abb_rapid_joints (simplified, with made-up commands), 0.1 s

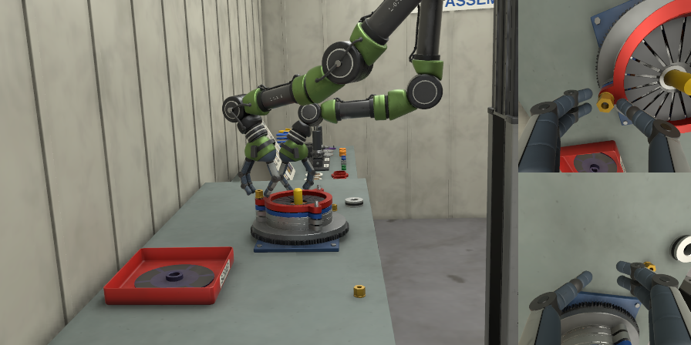R joints 6 -3 90 16 -55 152, 487 -242 81, -8 -3 -100, -95 -29 8, 34, tips 0 -26 146, 12 25 146, -12 25 146. L joints -24 38 39 1 -111 2, 577 -2 131, 10 -3 -99, -92 37 -10, 34, tips 0 26 145, 12 -25 147, -12 -25 146. Torso joints 841. Base. Camera 336 1608 519, 14 -97 -20, -99 -13 -6
T_ROB_R: MoveAbsJ [5.6,-3.2,90.1,15.6,-54.5,151.8], v10, fine, tool0;
T_ROB_R: g_MoveTo 33.7;
T_ROB_R: Set_thumb [0.0,-26.2,145.6];
T_ROB_R: Set_index [11.5,24.6,146.3];
T_ROB_R: Set_middle [-11.5,24.6,146.2];
T_ROB_L: MoveAbsJ [-24.1,38.4,39.1,1.0,-111.3,2.3], v10, fine, tool0;
T_ROB_L: g_MoveTo 33.9;
T_ROB_L: Set_thumb [0.0,25.6,145.1];
T_ROB_L: Set_index [11.5,-25.4,146.5];
T_ROB_L: Set_middle [-11.5,-25.3,146.4];
Set_torso [841.3];
Set_base [0.0,0.0,0.0];

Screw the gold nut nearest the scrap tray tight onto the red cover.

T_ROB_R: MoveAbsJ [5.5,-3.3,90.2,15.6,-54.6,151.8], v10, fine, tool0;
T_ROB_R: g_MoveTo 33.6;
T_ROB_R: Set_thumb [0.0,-25.9,145.1];
T_ROB_R: Set_index [11.5,24.2,146.3];
T_ROB_R: Set_middle [-11.5,24.4,146.2];
T_ROB_L: MoveAbsJ [-20.9,35.6,44.0,21.6,-106.9,39.8], v1000, fine, tool0;
T_ROB_L: g_MoveTo 34.0;
T_ROB_L: Set_thumb [0.0,25.0,145.1];
T_ROB_L: Set_index [11.5,-25.7,146.8];
T_ROB_L: Set_middle [-11.5,-25.2,146.5];
